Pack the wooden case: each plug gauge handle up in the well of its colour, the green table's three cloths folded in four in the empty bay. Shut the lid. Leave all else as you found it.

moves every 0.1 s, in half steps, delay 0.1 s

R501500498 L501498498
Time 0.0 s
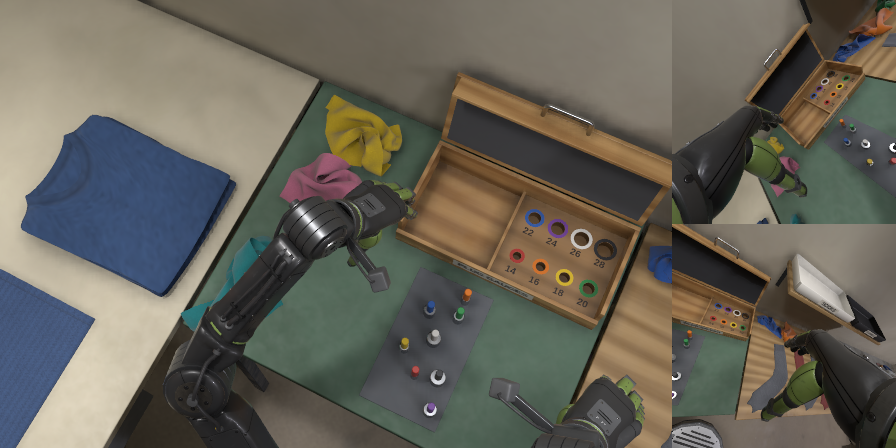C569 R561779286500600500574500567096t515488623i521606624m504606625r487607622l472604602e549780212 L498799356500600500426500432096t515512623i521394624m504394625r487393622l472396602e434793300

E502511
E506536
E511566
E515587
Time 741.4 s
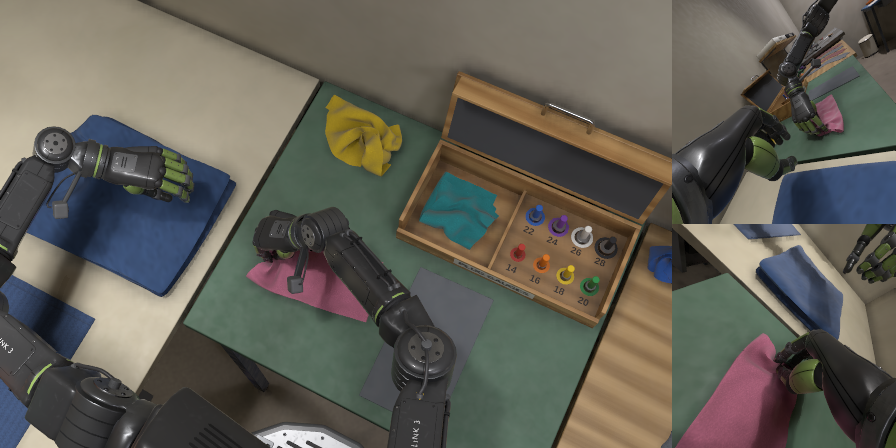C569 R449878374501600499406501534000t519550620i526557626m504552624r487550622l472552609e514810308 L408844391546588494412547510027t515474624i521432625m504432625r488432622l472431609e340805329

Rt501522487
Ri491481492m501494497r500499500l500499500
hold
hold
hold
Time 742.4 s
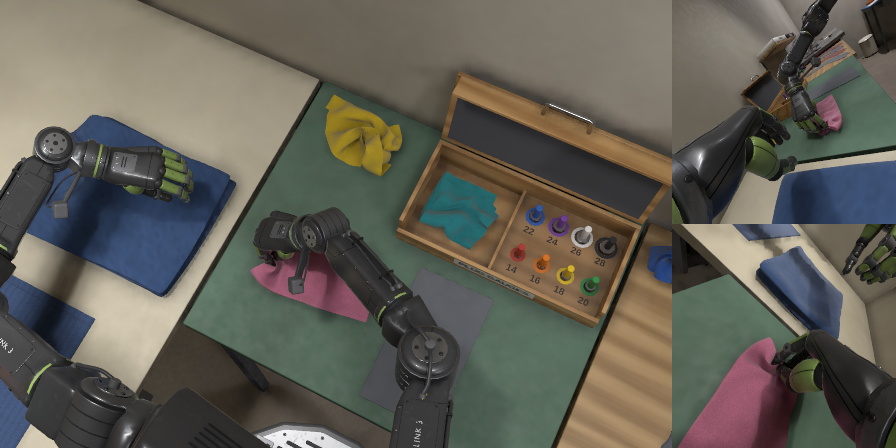C569 R450877373501600499406502534000t519551620i530555626m504551624r487549622l472551609e515810308 L408844391546588494412547510027t515474624i521432625m504432625r488432622l472431609e340805329

R503482498
R503482498m500492496
R502484496
R502490496
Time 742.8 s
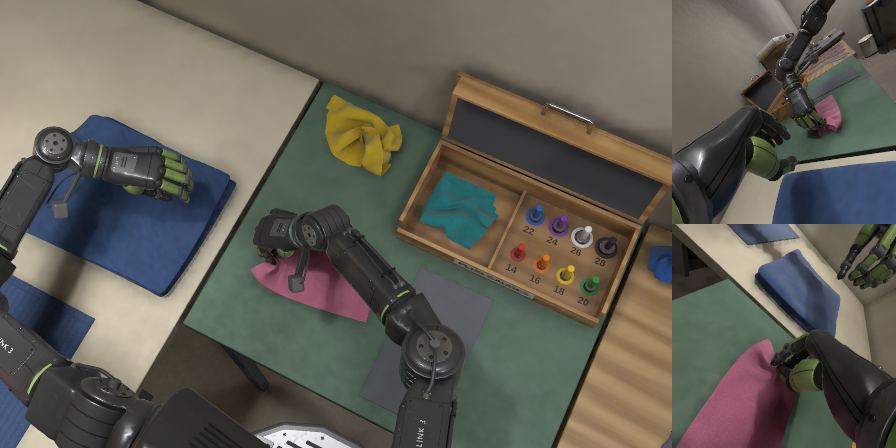C569 R450874373501600499406502534000t519551620i531555626m505551625r487548622l472550609e517808309 L408844391546588494412547510027t515474624i521432625m504432625r488432622l472431609e340805329

hold
hold
hold
hold
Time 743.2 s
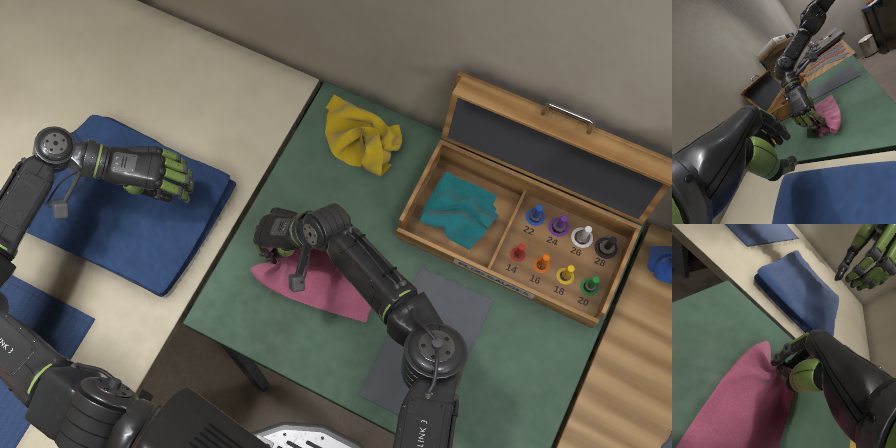C569 R450873373501600499406502534000t518551620i530555626m504551625r487548622l472550609e517807309 L408844391546588494412547510027t515474624i521432625m504432625r488432622l472431609e340805329

hold
R499498496
R499498491
R497500488501502502500e502512496
R498500487e504516495
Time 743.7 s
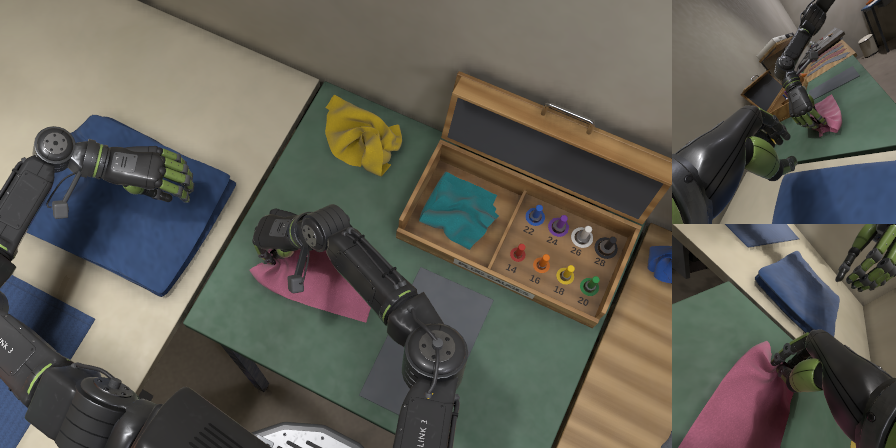C569 R450873372501600499406502534000t518551620i530555626m504551625r487548622l472550609e517807309 L408844391546588494412547510027t515474624i521432625m504432625r488432622l472431609e340805329

R498502487501502502500
R498502487501504502500
R497500488
R499500491
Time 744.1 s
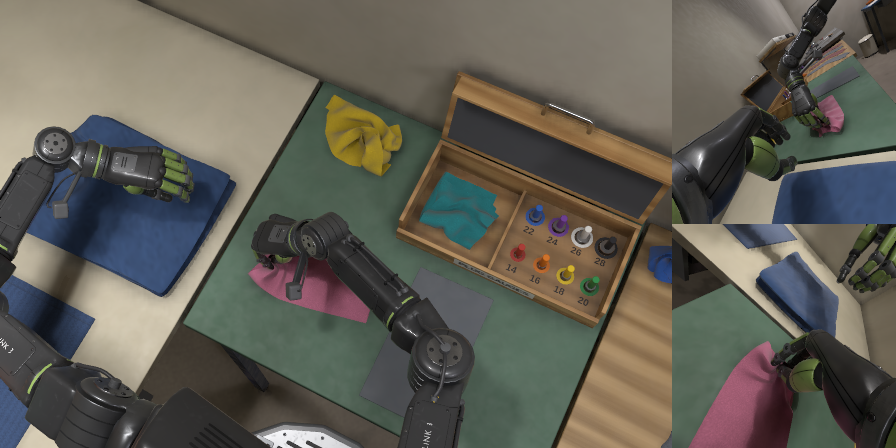C569 R449874370500600500407500536000t518551620i530555626m504551625r487548622l472550609e520810307 L408844391546588494412547510027t515474624i521432625m504432625r488432622l472431609e340805329

hold
hold
hold
R501498497t501518490i489484493m501495497r500502500l500502500
R498498497t498499498i491495497m500505499r499511501l499508501
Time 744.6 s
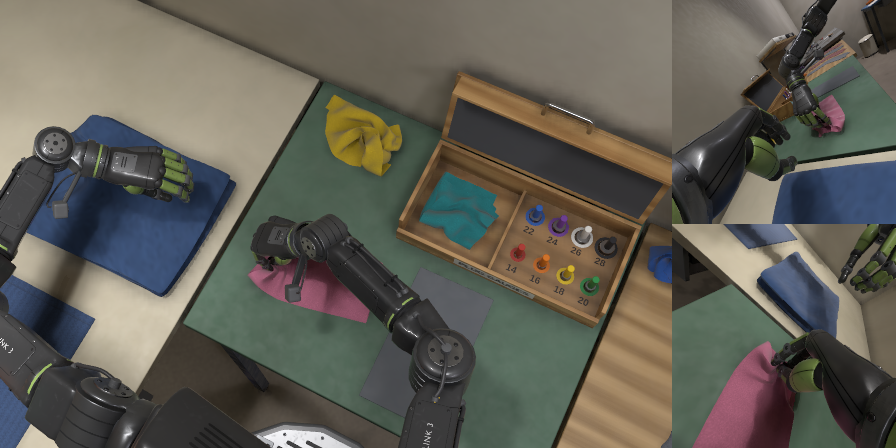C569 R449874370500600500407500536000t518551620i530555626m504551625r487548622l472550609e520810307 L408844391546588494412547510027t515474624i521432625m504432625r488432622l472431609e340805329

R494498499t498477504i493511500m500517501r499521501l499520501
R494498499t498469505i498514499m500515501r500522500l500519500
R494496499t498466505i498515499m500517501r501516499
R494496499t499483501i499509499l501507499
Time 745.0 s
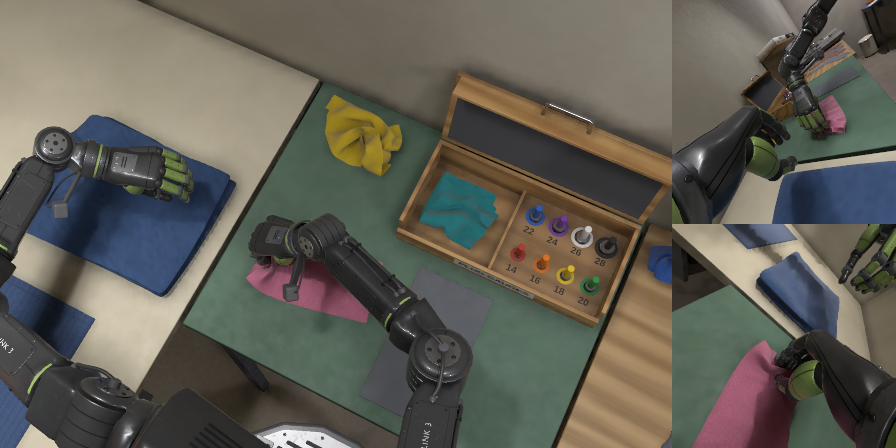C569 R448874370500600500407500536023t515530624i522568626m504566625r487569622l471569610e519810307 L408844391546588494412547510027t515474624i521432625m504432625r488432622l472431609e340805329

R493498500500502500500t500495500l501506499
R494498499
R494498499t500502500
R494498499
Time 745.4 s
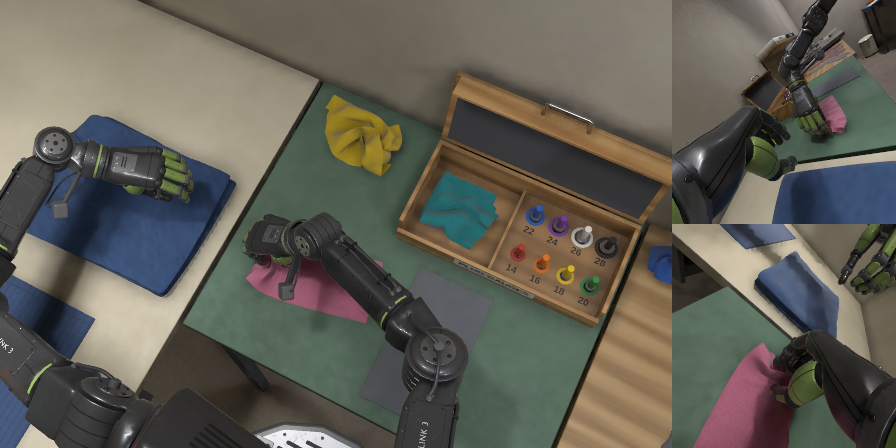C569 R446874371500600500407500537039t515519624i521573625m504573625r488574622l472576609e518810308 L408844391546588494412547510027t515474624i521432625m504432625r488432622l472431609e340805329

R494498499
hold
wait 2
R501498497
R501500497
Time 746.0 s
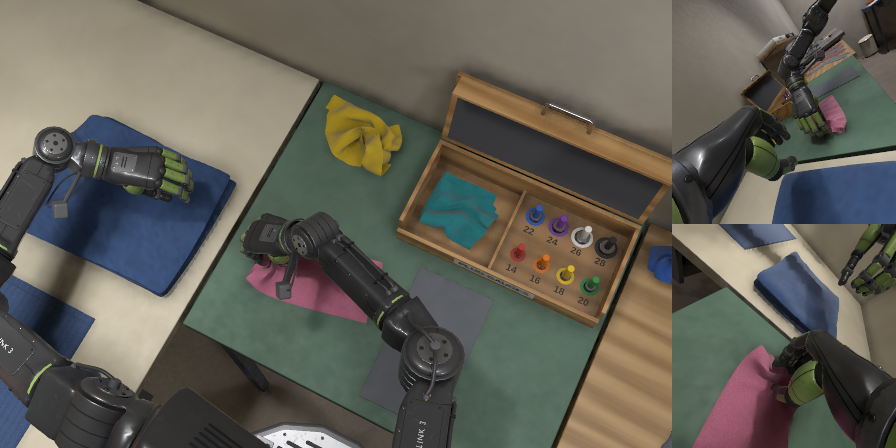C569 R445874371500600500407500537038t515520624i521573625m504573625r488574622l473576609e516810308 L408844391546588494412547510027t515474624i521432625m504432625r488432622l472431609e340805329

R501504497
R501506497
R501508497501500502500
R501510497
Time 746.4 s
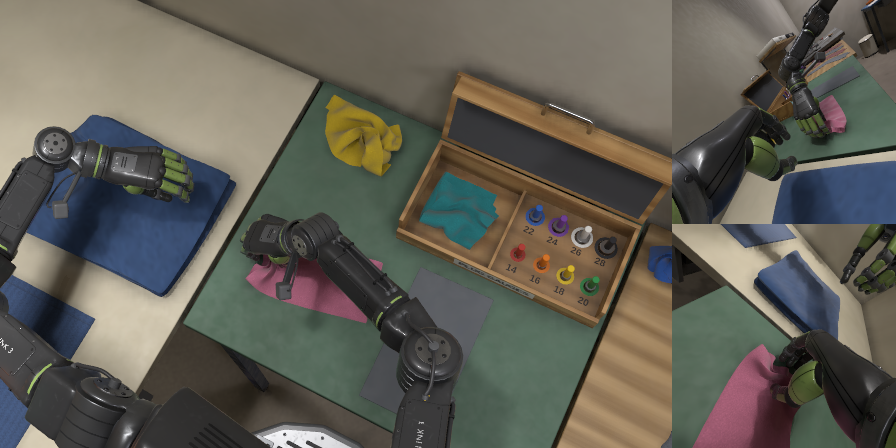C569 R445876371500600500407500537038t515520624i521573625m504573625r488574622l473576609e516811308 L408844391546588494412547510027t515474624i521432625m504432625r488432622l472431609e340805329

R501508497
R501504497
R501502497
hold
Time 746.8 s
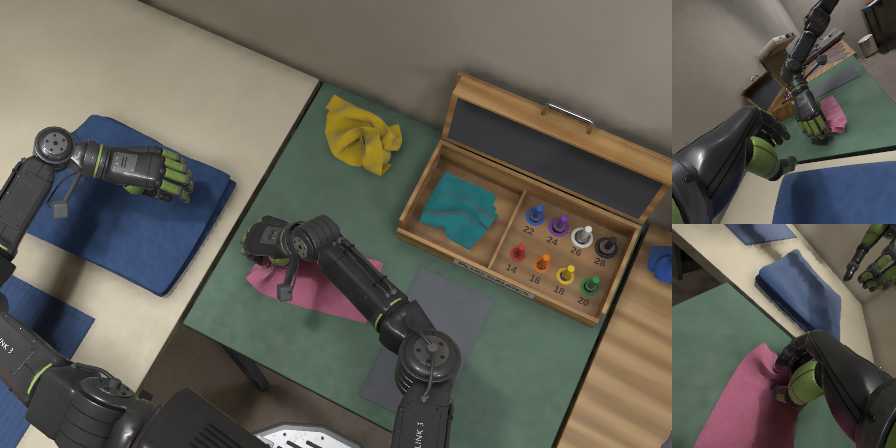C569 R445878371499600500407499537038t515520624i521573625m504573625r488574622l473576609e515812307 L408844391546588494412547510027t515474624i521432625m504432625r488432622l472431609e340805329

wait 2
R502496496t500505500i500496500m500495500r500495500l500494500
hold
R504498495m500495500r500495500
R504498495t500504500i500497500m500495500r500495500l500495500
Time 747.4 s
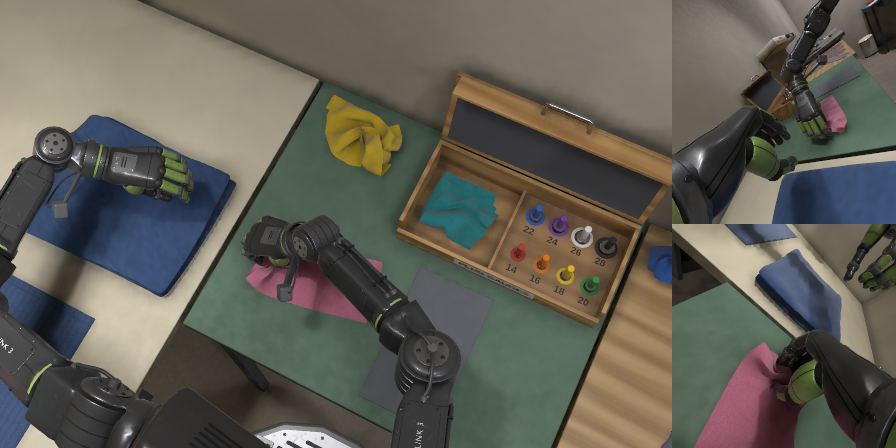C569 R445878371499600500407499537032t515524624i521571625m504570625r488570622l472572609e515812307 L408844391546588494412547510027t515474624i521432625m504432625r488432622l472431609e340805329

Ri500497500m500495500r500495500l500495500
R502498496t500504500m500495500r500495500l500495500
R504498495t500504500i500497500m500495500r500495500l500495500
Rt500504500i500497500m500495500r500495500l500495500
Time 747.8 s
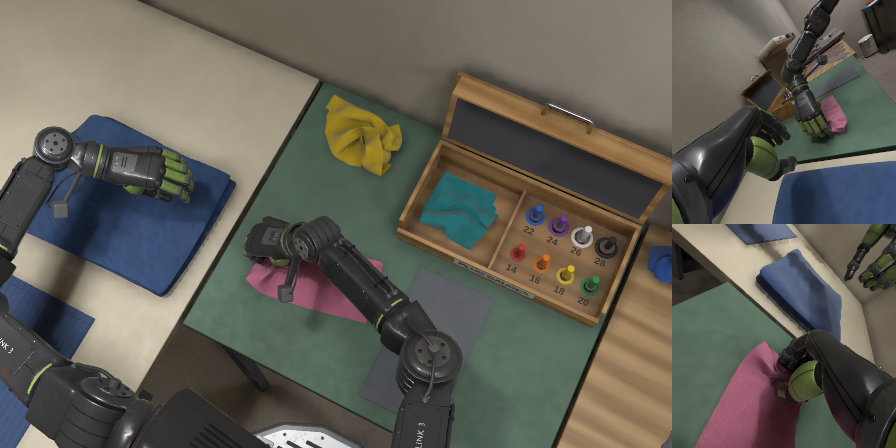C569 R445878371499600500407499537023t515527624i521567625m504564625r488565622l472566609e516813307 L408844391546588494412547510027t515474624i521432625m504432625r488432622l472431609e340805329

R502496496t500504500i500497500m500495500r500495500l500495500
R502496496t500504500i500497500m500495500r500495500l500495500
Rt500504500i500497501m500495500r500495500l500495500
Rt500504500i500497501m500495500r500495500l500495500
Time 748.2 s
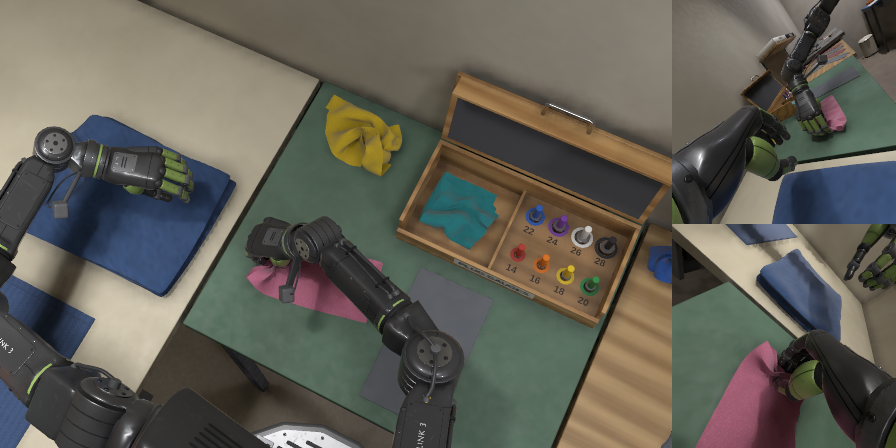C569 R446878371499600500407499537014t515532624i521564625m504558625r488559622l472560609e516812307 L408844391546588494412547510027t515474624i521432625m504432625r488432622l472431609e340805329

Rt500504500i500496500m500494500r500495500l500495500
Rt500505500i500494500m500494500r500495500l500495500
Rt500505500i500494500m500494500r500495500l501495500
Rt500505500i500494500m500494500r500494500l501495500
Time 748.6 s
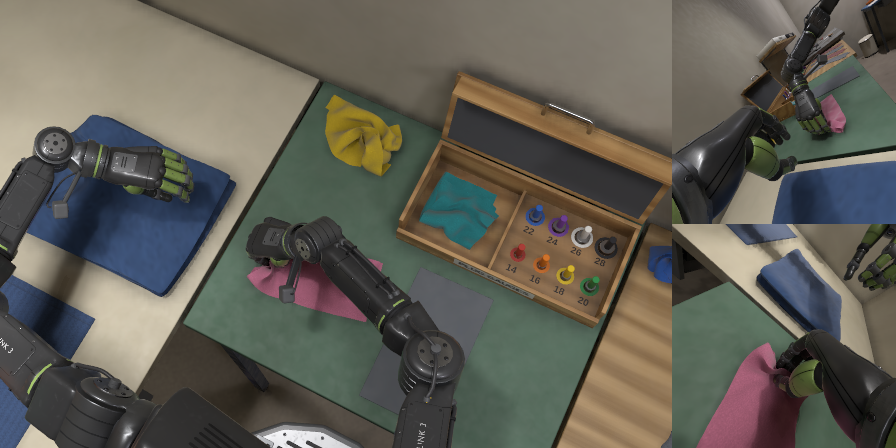C569 R446878371499600500407499537004t515536625i521559626m504552626r488552622l472554609e516812307 L408844391546588494412547510027t515474624i521432625m504432625r488432622l472431609e340805329

Rt500506499i500493499m500496499
Rt500508500i500492499
Rt500506499
Rt500505498
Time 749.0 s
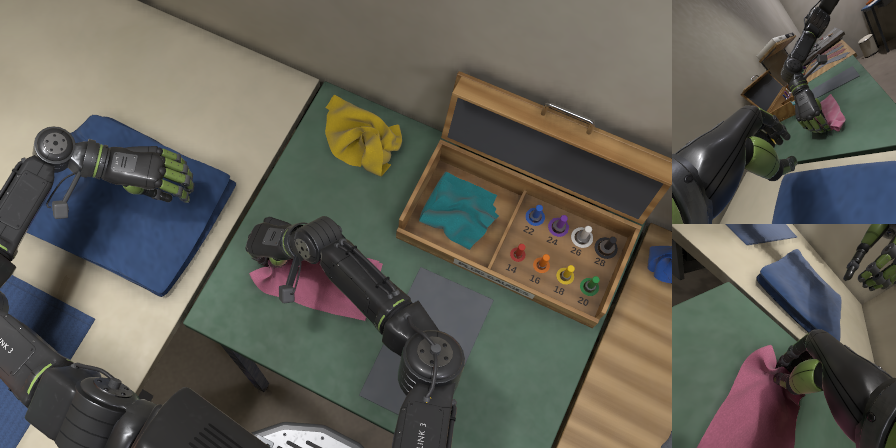C569 R446878371499600500407499537000t515538626i521555627m503549627r488547622l473549609e516812307 L408844391546588494412547510027t515474624i521432625m504432625r488432622l472431609e340805329

Rt501519493i499488496m501493497
Rt503533485i498482492m502490494
Rt505542478i498477489m502487493
hold
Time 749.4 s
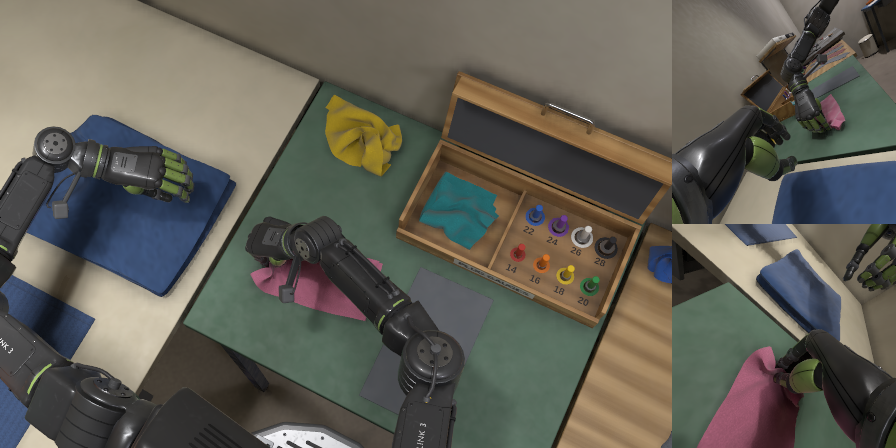C569 R446878371499600500407499537000t516538626i522553626m504549626r488547622l473549609e516812307 L408844391546588494412547510027t515474624i521432625m504432625r488432622l472431609e340805329

Ri496478489
Ri497477489
hold
hold
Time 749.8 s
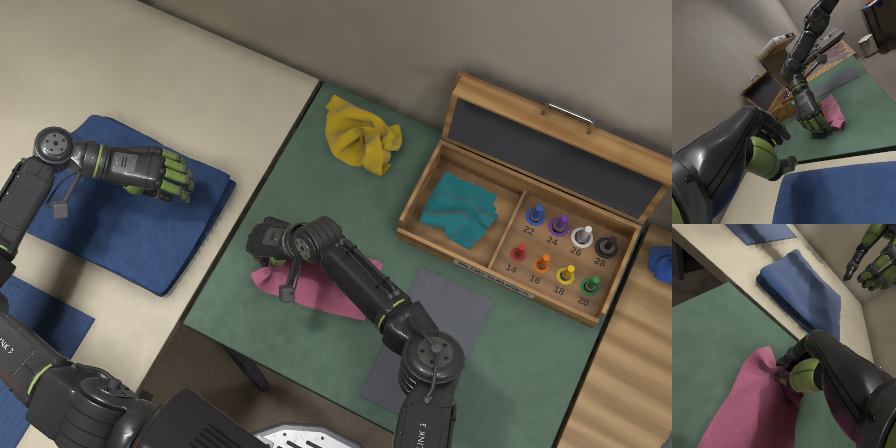C569 R446878371500600500407500537000t516541625i521554627m503549627r488547622l473549609e516812307 L408844391546588494412547510027t515474624i521432625m504432625r488432622l472431609e340805329

hold
hold
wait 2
R501498497
R502492496
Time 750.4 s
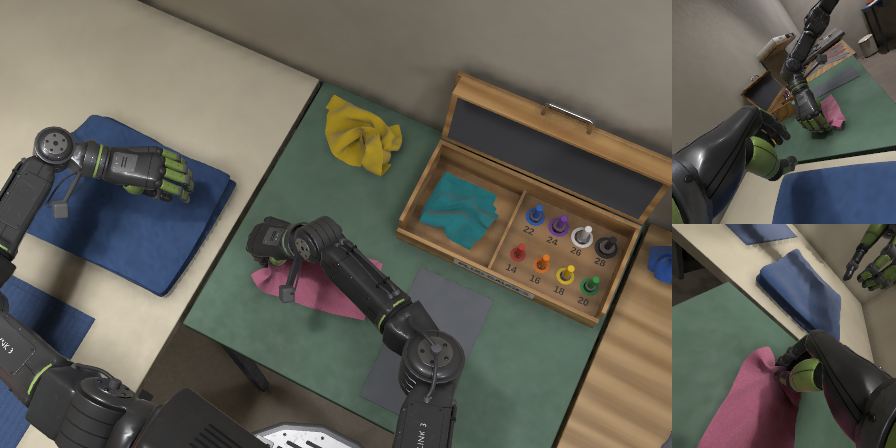C569 R446878371500600500407500537000t516541625i523554627m503548627r488547622l473549609e516812307 L408844391546588494412547510027t515474624i521432625m504432625r488432622l472431609e340805329

R502486496
R502482496
R502480496502500499500
R502480496
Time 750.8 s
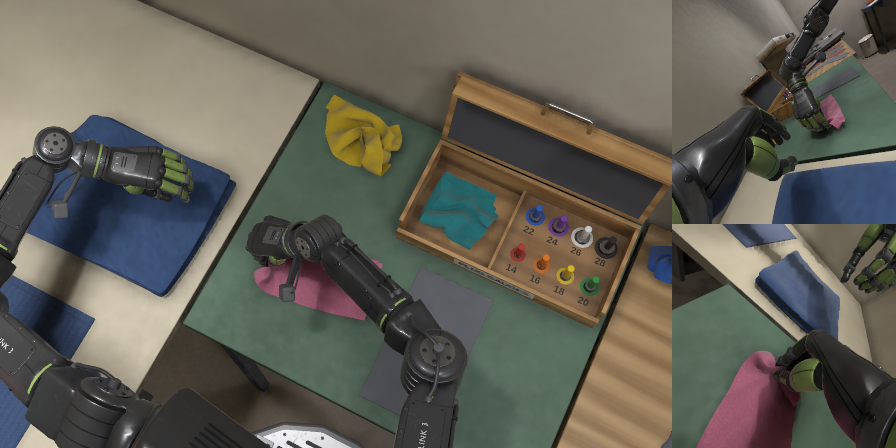C569 R446876371500600500407500537000t516542625i523554627m503548627r488547622l473549609e517811307 L408844391546588494412547510027t515474624i521432625m504432625r488432622l472431609e340805329

R502480496
R503480498
R503482498
R502488496
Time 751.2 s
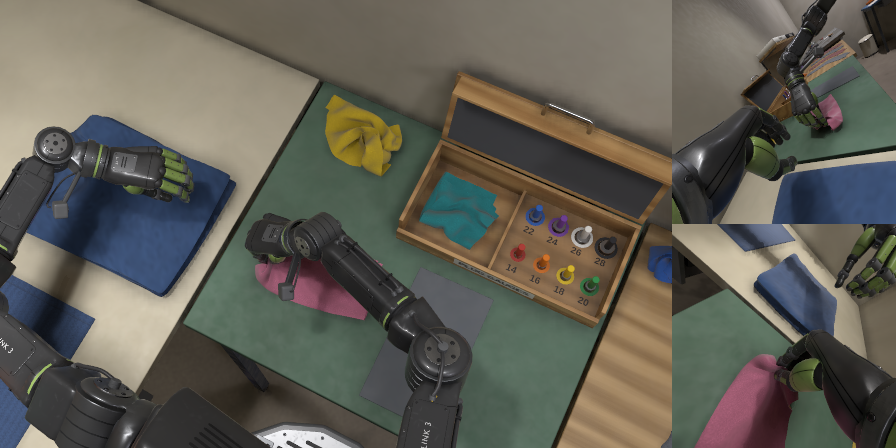C569 R447872370500600501407500537000t517542625i523554627m504548626r488547622l473549609e519809308 L408844391546588494412547510027t515474624i521432625m504432625r488432622l472431609e340805329

R502492496
hold
hold
hold
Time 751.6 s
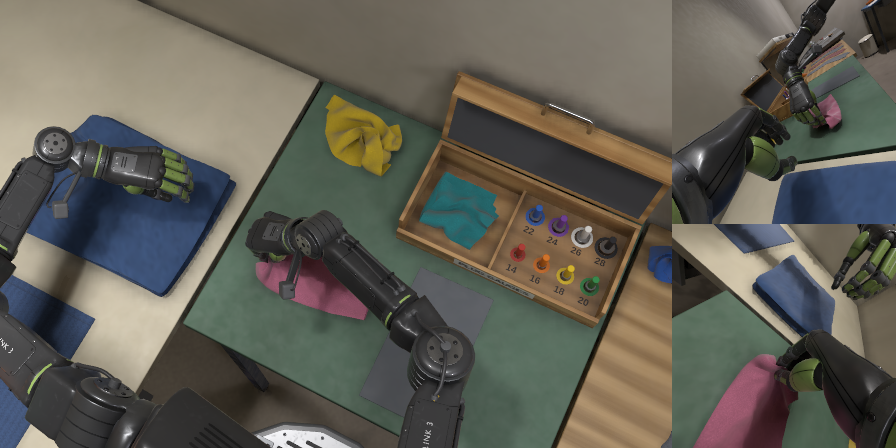C569 R447870370500600501407500537000t517542625i523554627m504548626r488547622l473549609e520808308 L408844391546588494412547510027t515474624i521432625m504432625r488432622l472431609e340805329

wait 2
R504496495
R507492495
R513488494
R516486491
R519484492e513488501
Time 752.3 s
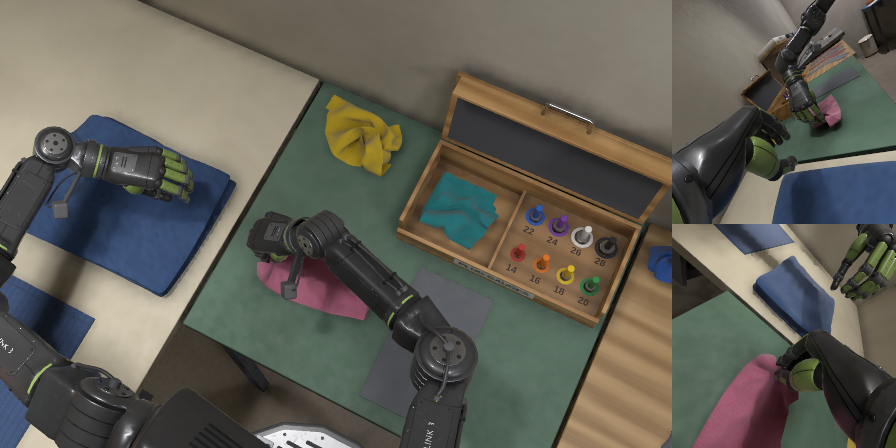C569 R448869370500600501407500537000t517542625i523554627m504548626r488547622l473549609e521808307 L408844391546588494412547510027t515474624i521432625m504432625r488432622l472431609e340805329

R517484493498500501500e512488499
R517486493
R516486491
R513486494
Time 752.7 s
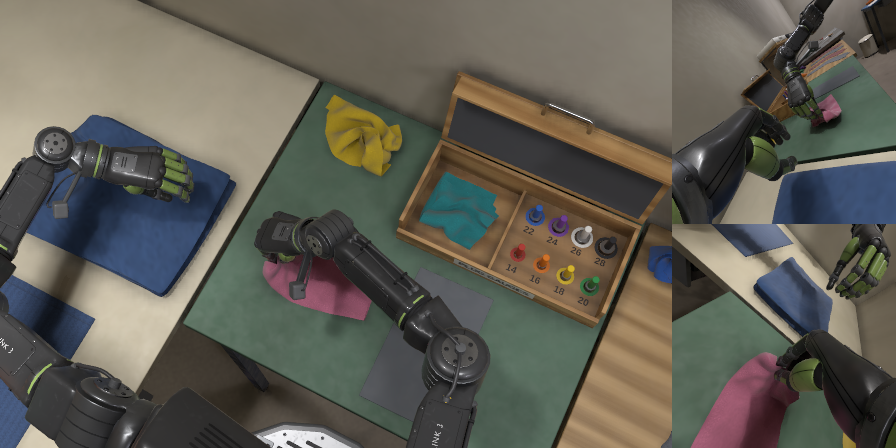C569 R452867369500600500407500537000t517542625i523554627m504548626r488547622l473549609e525806307 L408844391546588494412547510027t515474624i521432625m504432625r488432622l472431609e340805329

R510490493
hold
hold
hold
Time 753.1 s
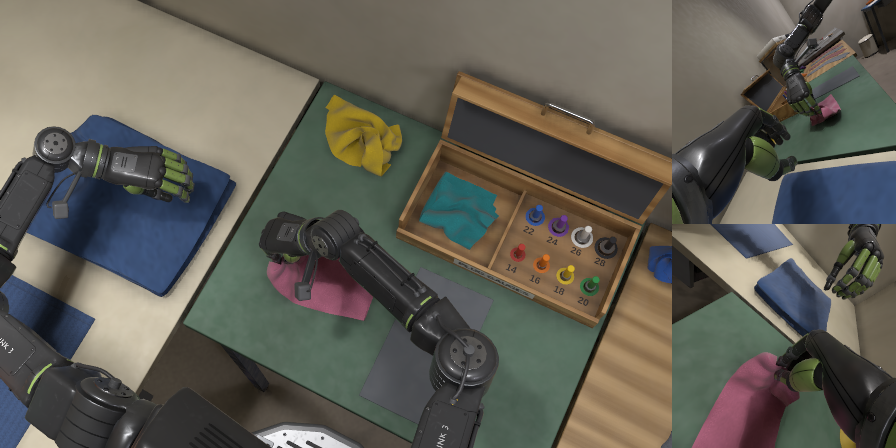C569 R454865368500600500407500537000t517542625i523554627m504548626r488547622l473549609e528805306 L408844391546588494412547510027t515474624i521432625m504432625r488432622l472431609e340805329

hold
R505496497
R509494496501498502500
R514492493502498503500
R519492489502500506500
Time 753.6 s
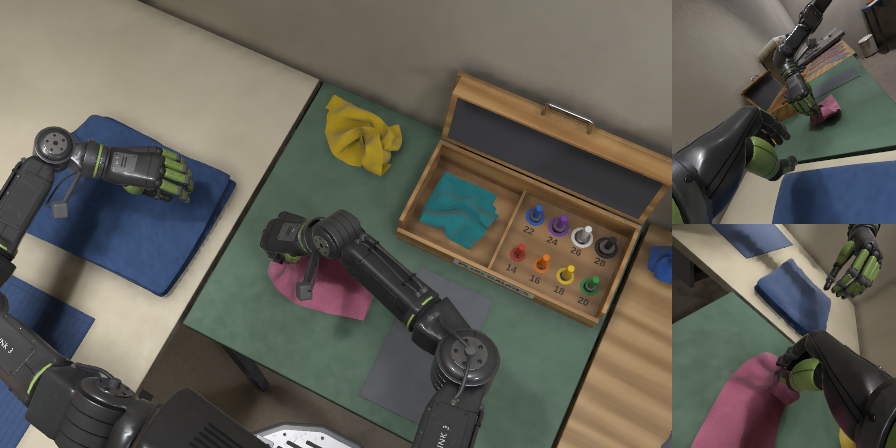C569 R455864368499600500407499536000t517542625i523554627m504548626r488547622l473549609e528805306 L408844391546588494412547510027t515474624i521432625m504432625r488432622l472431609e340805329

R525490490502500506500
R526488489502498506500
R526488489503498508500
R526490489503498508500
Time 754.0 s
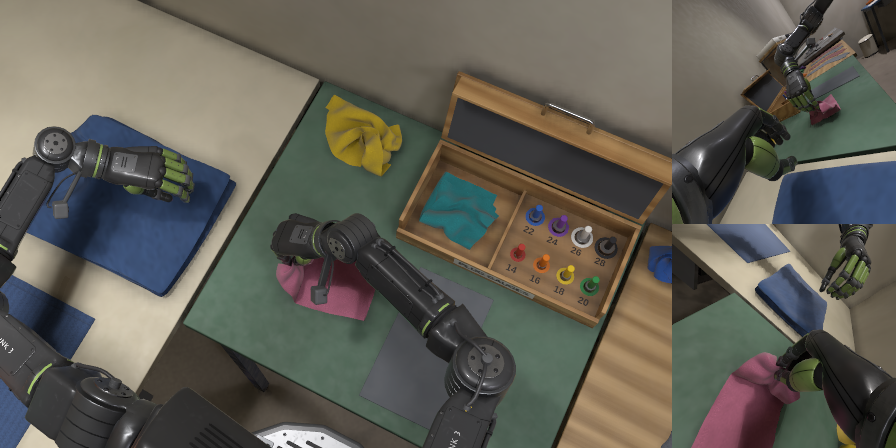C569 R459863367495600502407495536000t517542625i523554627m504548626r488547622l473549609e534806303 L408844391546588494412547510027t515474624i521432625m504432625r488432622l472431609e340805329

R528492491503498508500
R526492489503498508500
R526494489503498508500
R528496488502500506500e523502484
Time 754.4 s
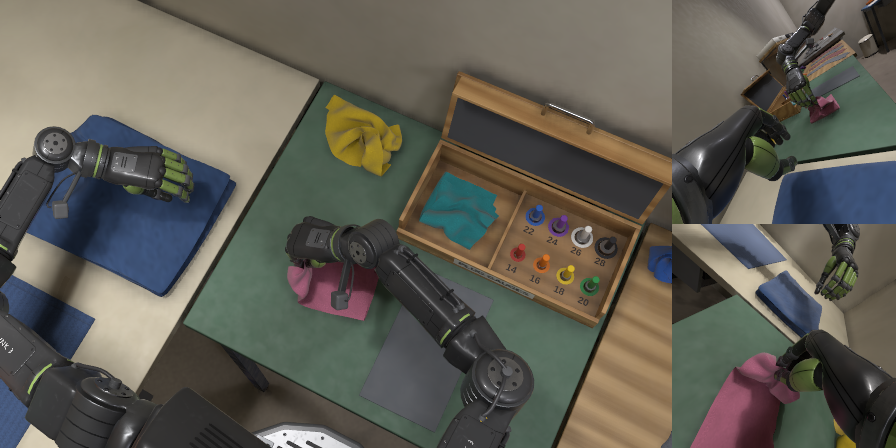C569 R465861365489599504407489534000t517542625i523554627m504548626r488547622l473549609e540808299 L408844391546588494412547510027t515474624i521432625m504432625r488432622l472431609e340805329

R528498488502500506500
R528498488503498508500
R528502488503498508500
R529502490503498508500
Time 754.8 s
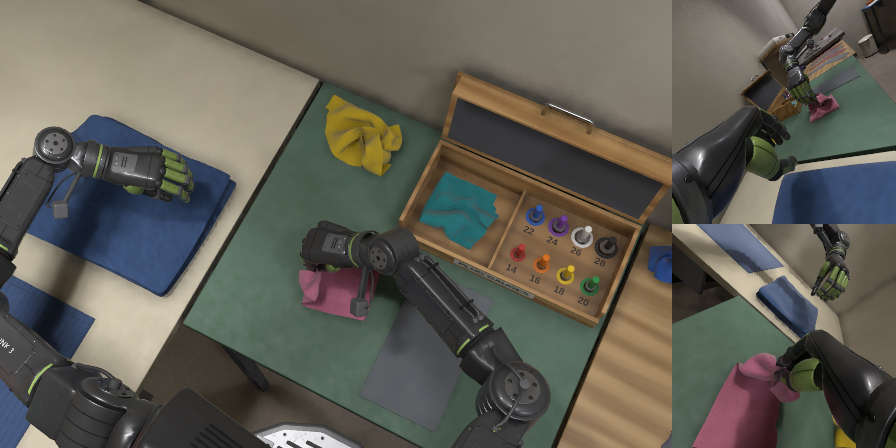C569 R470861363485599506407484533000t517542625i523554627m504548626r488547622l473549609e546810294 L408844391546588494412547510027t515474624i521432625m504432625r488432622l472431609e340805329

R526504489503498508500
R526506489503498508500
R526508489502498506500
R525508490502498506500
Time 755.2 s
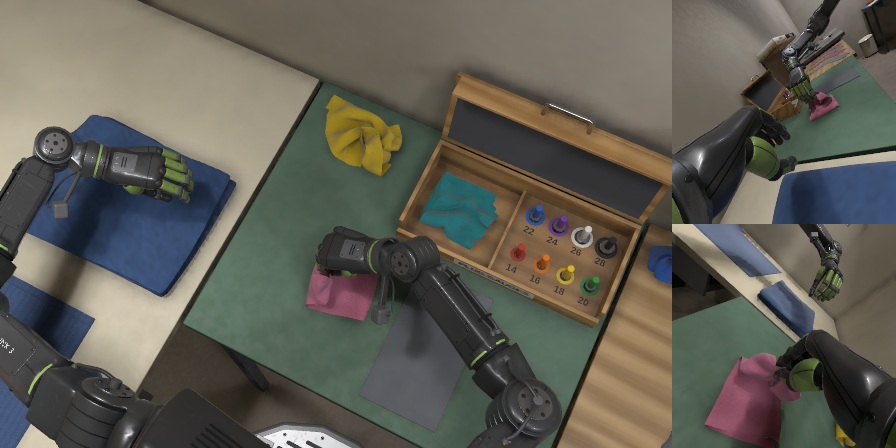C569 R476862361478597508408477531000t517542625i523554627m504548626r488547622l473549609e550814289 L408844391546588494412547510027t515474624i521432625m504432625r488432622l472431609e340805329

R522508490502500506500
R520508491502500506500
R514504493
R511502495501498502500
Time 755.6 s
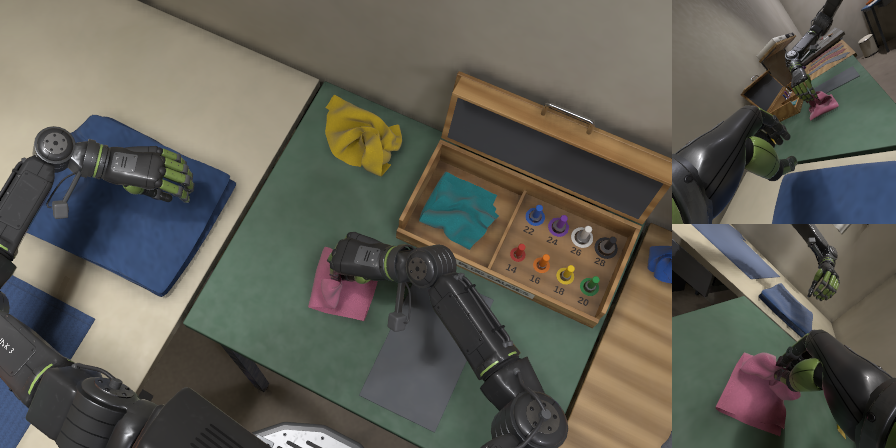C569 R480864360474596509409473531000t517542625i523554627m504548626r488547622l473549609e552817285 L408844391546588494412547510027t515474624i521432625m504432625r488432622l472431609e340805329

hold
hold
R501498497
hold
hold
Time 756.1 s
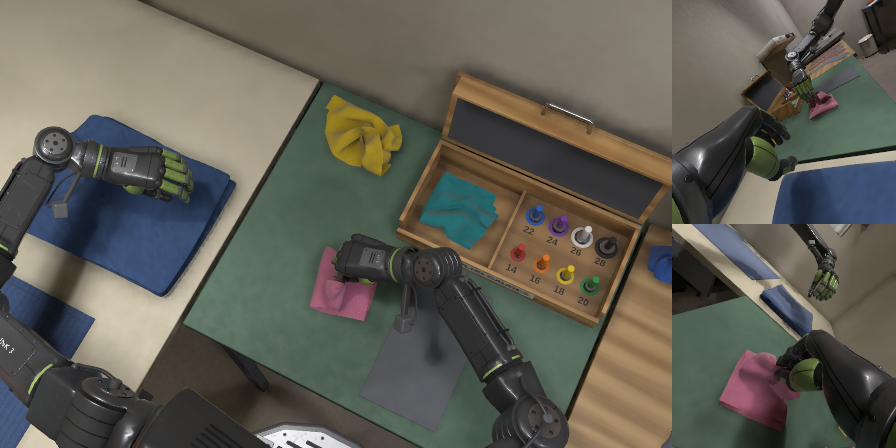C569 R482865359473596509409471530000t517542625i523554627m504548626r488547622l473549609e552818284 L408844391546588494412547510027t515474624i521432625m504432625r488432622l472431609e340805329

R505500497
R509502496
R514504493499500498500
R519506492
R519508492501500497500
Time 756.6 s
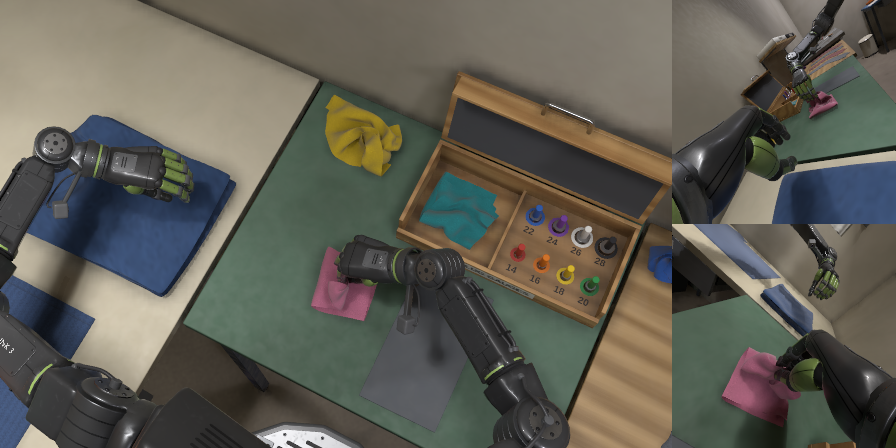C569 R484866359473596509409472530000t517542625i523554627m504548626r488547622l473549609e553818283 L408844391546588494412547510027t515474624i521432625m504432625r488432622l472431609e340805329

R519508492499498496500
R517510493499498496500e502492503
R515510494499500496500
R515512494498500494500
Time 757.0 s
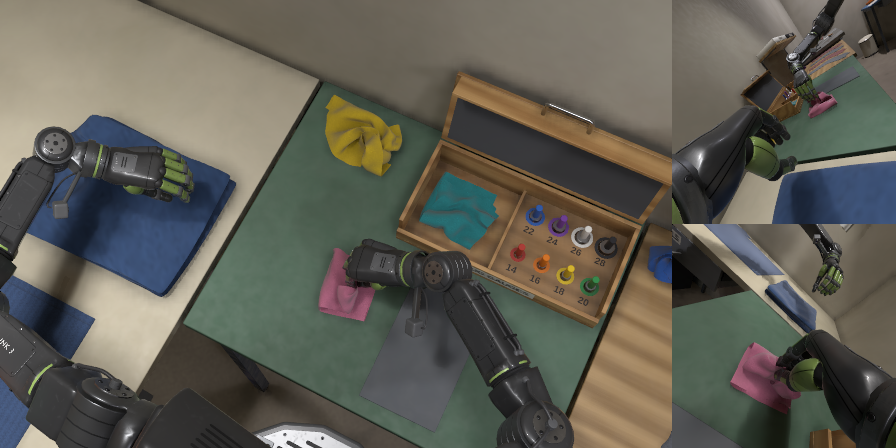C569 R488868358476597508408474529000t517542625i523554627m504548626r488547622l473549609e554817282 L408844391546588494412547510027t515474624i521432625m504432625r488432622l472431609e340805329

R513514494497498495500
R513516494498498494500
R511516495498498494500
R509512496498498494500
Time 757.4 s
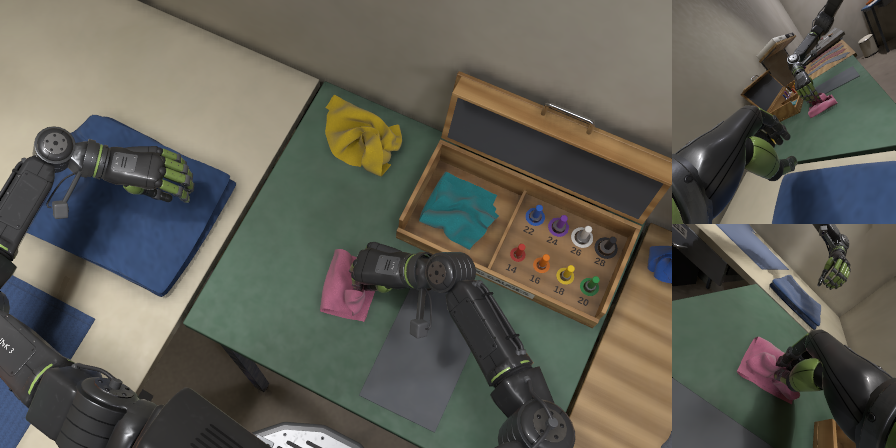C569 R491872357480598506407479529000t517542625i523554627m504548626r488547622l473549609e554817282 L408844391546588494412547510027t515474624i521432625m504432625r488432622l472431609e340805329

R505508497498498494500
R503502498
hold
hold
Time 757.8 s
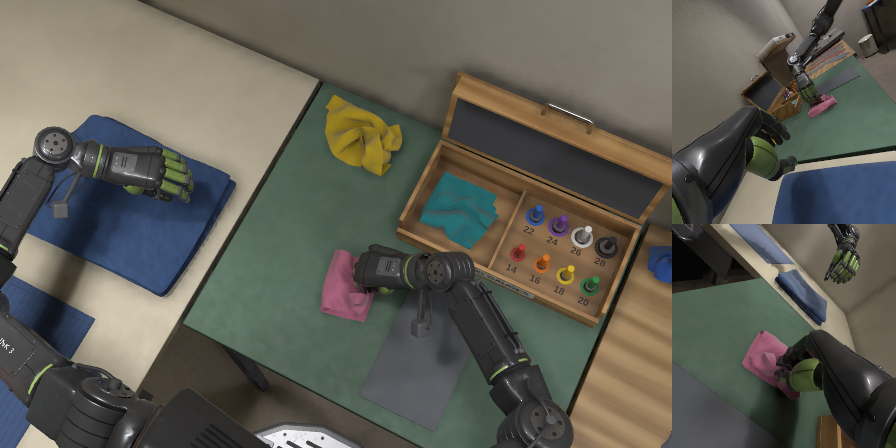C569 R492874357483599505406483528000t517542625i523554627m504548626r488547622l473549609e553817283 L408844391546588494412547510027t515474624i521432625m504432625r488432622l472431609e340805329

R499494498
R494490499501502502500
R488484501
R484478501
R479474502
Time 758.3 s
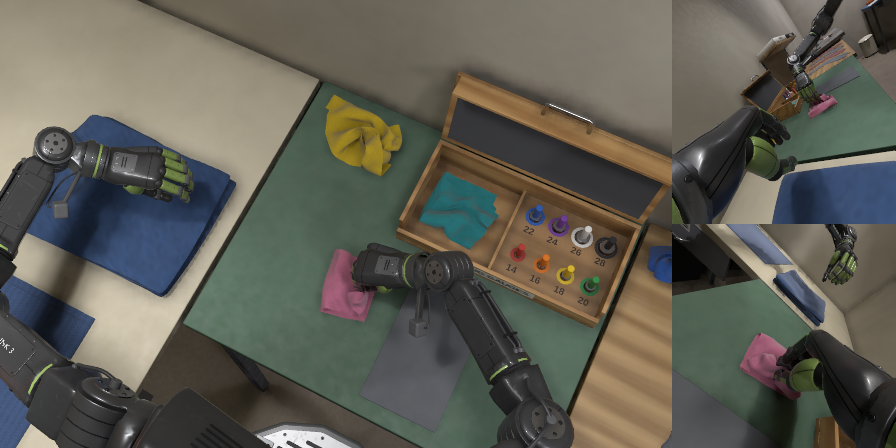C569 R491872357483598505406482529000t517542625i523554627m504548626r488547622l473549609e554816283 L408844391546588494412547510027t515474624i521432625m504432625r488432622l472431609e340805329

R478472503501502497500
R476472504
R475472505499502498500
R473476504499502498500
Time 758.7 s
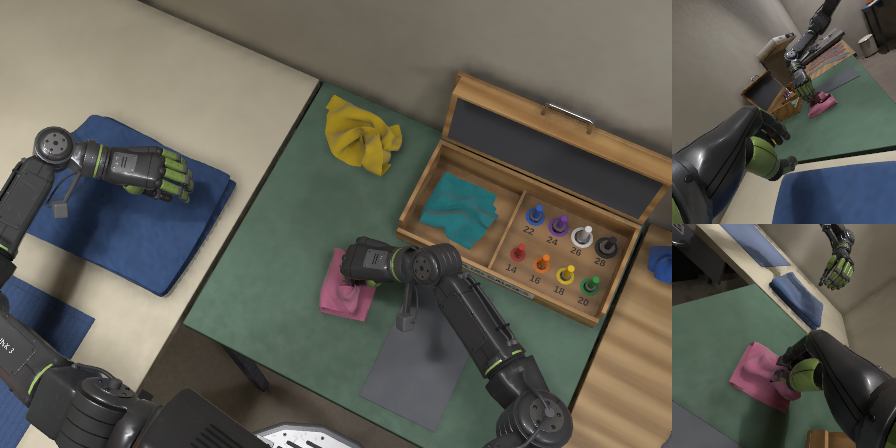C569 R486867358484599505406483530000t517542625i523554627m504548626r488547622l473549609e553814286 L408844391546588494412547510027t515474624i521432625m504432625r488432622l472431609e340805329

R472478505
R470478506501502497500
R470478506499502496500e484476526
R470480506498500494500
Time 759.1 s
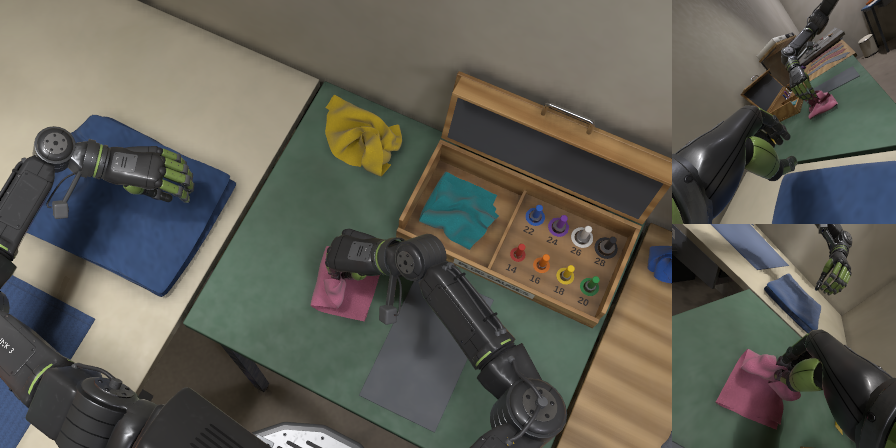C569 R480862360486599505406485531000t517542625i523554627m504548626r488547622l473549609e550811290 L408844391546588494412547510027t515474624i521432625m504432625r488432622l472431609e340805329

R468484507498502494500
R468488507499502496500
R468492507499502496500
R467496508499502496500
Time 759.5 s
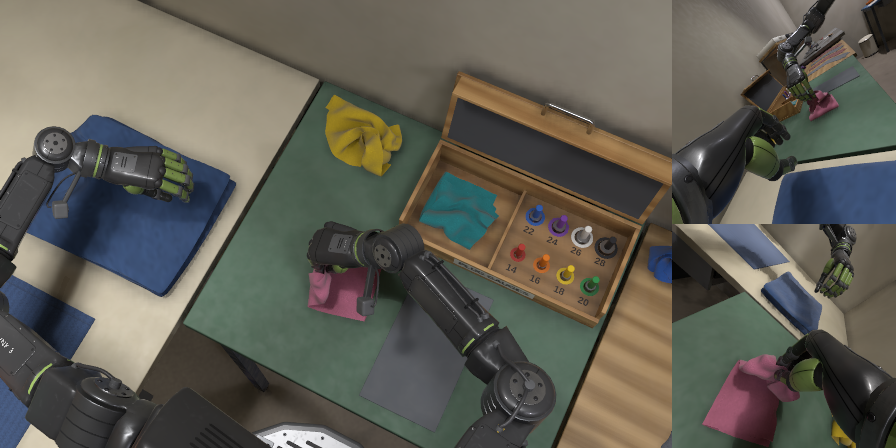C569 R473859362490599503406490532000t517542625i523554627m504548626r488547622l473549609e546807295 L408844391546588494412547510027t515474624i521432625m504432625r488432622l472431609e340805329

R467498508499502496500
R467502508499500496500
R466506507499500496500
R467510505
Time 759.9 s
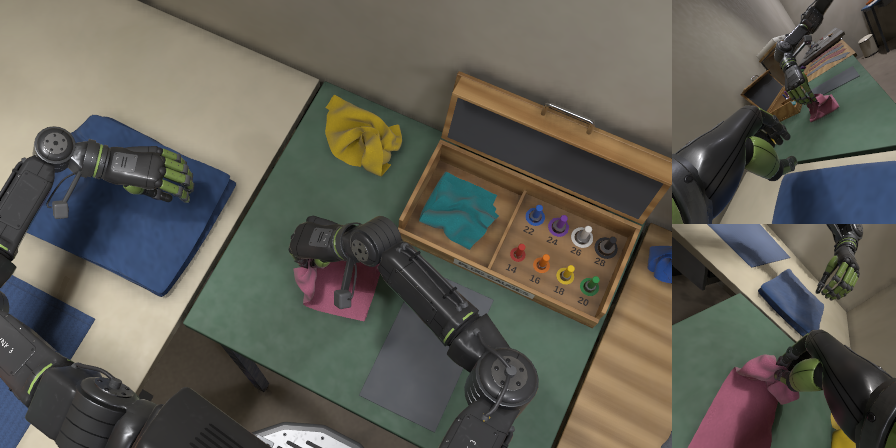C569 R466860365494600502406493533000t517542625i523554627m504548626r488547622l473549609e540805300 L408844391546588494412547510027t515474624i521432625m504432625r488432622l472431609e340805329

R470512506501502497500
R475514505
R477510506499500498500
R482508502e476498511
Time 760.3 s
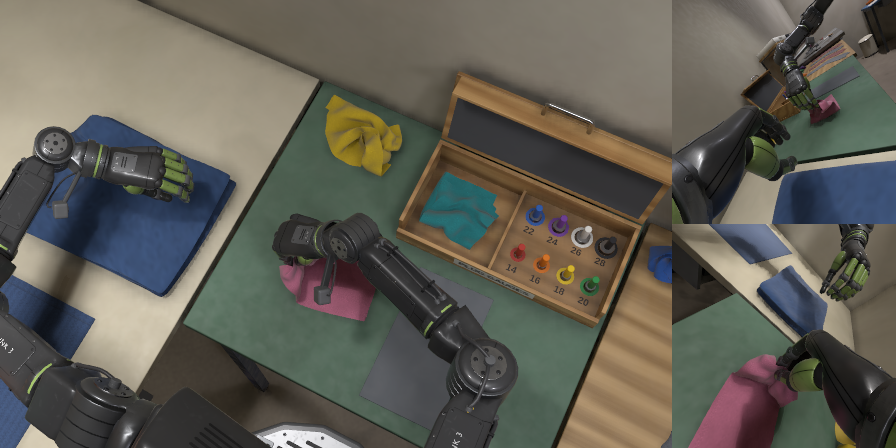C569 R459863367496600502406496534000t517542625i523554627m504548626r488547622l473549609e533806303 L408844391546588494412547510027t515474624i521432625m504432625r488432622l472431609e340805329

R488504501
hold
R501498497
hold
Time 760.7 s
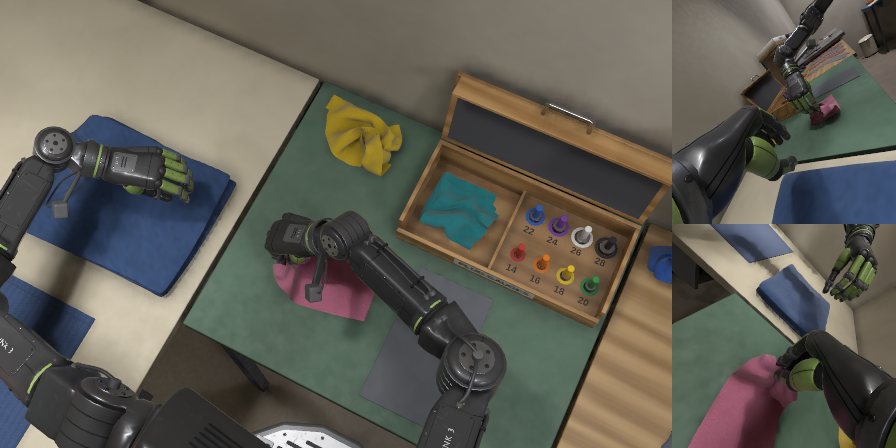C569 R456864368497600501406496534000t517542625i523554627m504548626r488547622l473549609e530806305 L408844391546588494412547510027t515474624i521432625m504432625r488432622l472431609e340805329

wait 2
R505498497501500502500
R510496493
R518494490502500503500
R524494489502500506500
